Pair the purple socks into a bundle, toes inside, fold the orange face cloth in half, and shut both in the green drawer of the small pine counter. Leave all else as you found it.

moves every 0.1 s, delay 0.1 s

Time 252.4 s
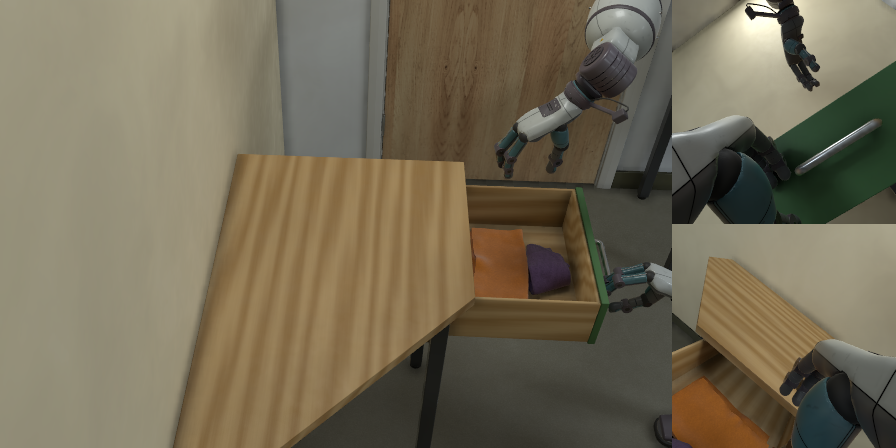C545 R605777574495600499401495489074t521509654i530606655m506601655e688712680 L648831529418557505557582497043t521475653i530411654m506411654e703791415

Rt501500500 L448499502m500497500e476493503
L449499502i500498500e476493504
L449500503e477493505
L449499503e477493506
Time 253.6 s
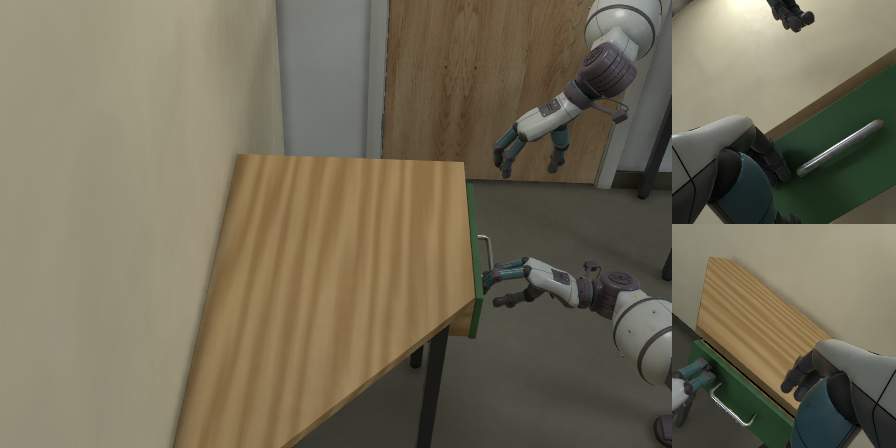C545 R605777574495600499401495489081t521507653i530609655m506609654e688712680 L587831532418557505557582497045t521475653i529410655m506408655e675783424

L483500501i501498500m500501500
L482500501
L484500501
L490500501i500498500
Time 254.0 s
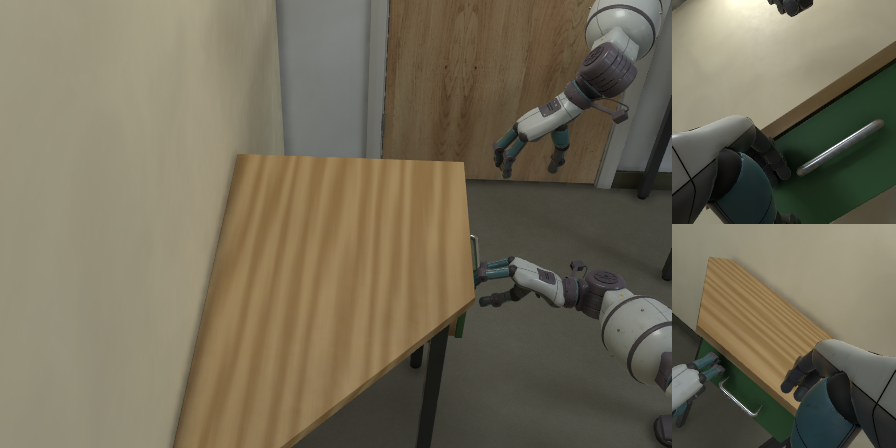C545 R605777574495600499401495489081t521507653i530609655m506609654e688712680 L580831533418557505557582497045t521475653i530410655m506409655e672782426

L495501500
hold
Li500495500m500497500
hold
Li500494501m500496501
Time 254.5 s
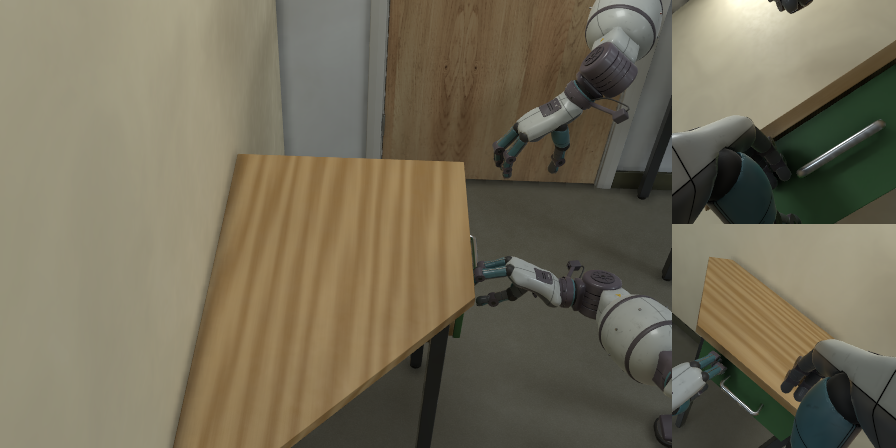C545 R605777574495600499401494489081t521507653i530609655m506609654e688712680 L579831533417556505556583497042t521475653i530412654m506412653e672782426

Lm500495501
L505497499499500496500e498496494
L520489498499500493500i500494501m500495501e503495486
L534483498499500491500m500498501e509496480
L541481498500500491500i500502500m500501500e512498480
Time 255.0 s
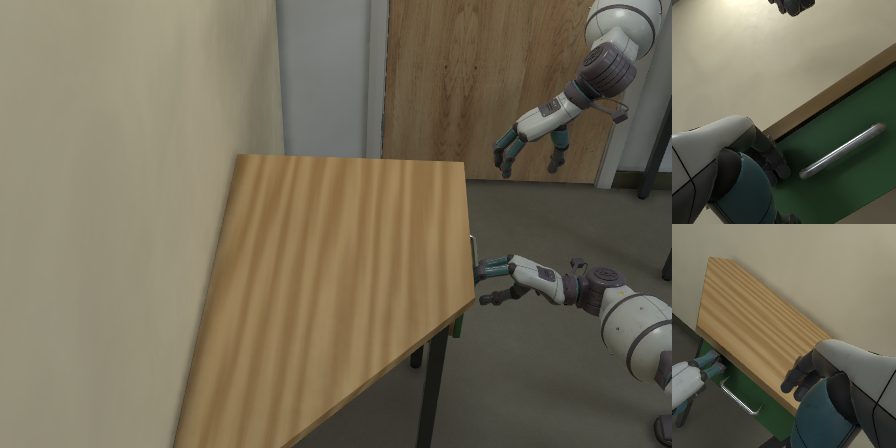C545 R605777574495600499401495489081t521507653i530609655m506609654e688712680 L581830532419558504558581497046t521475653i530407655m506408654e672781424

L541481498500500491500i500504500m500502500e512498482
L539481498499500491500m500502500e511498485
L539481498499500491500e511499487
L540481498499500491500m500501500e510500489
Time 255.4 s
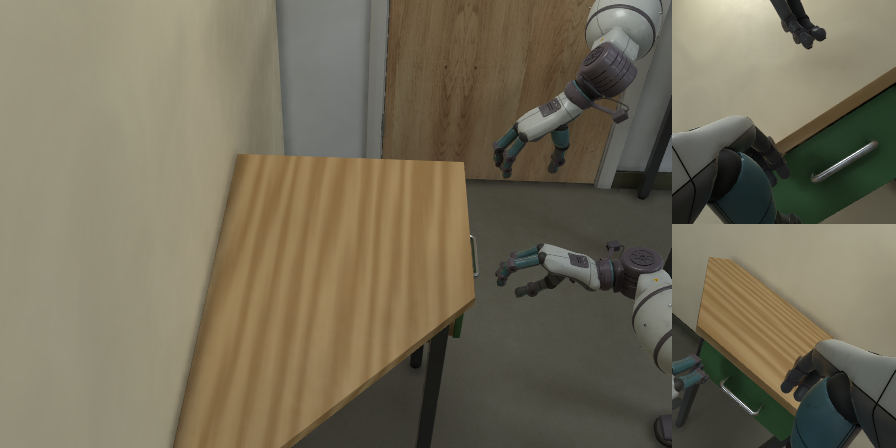C545 R605777574495600499401494489081t521507653i530609655m506609654e688712680 L598822532427568504568573497046t521475653i530409655m506409655e677780416

L531485499499500492500e508500492
L516493500e504500497
L504499500
hold
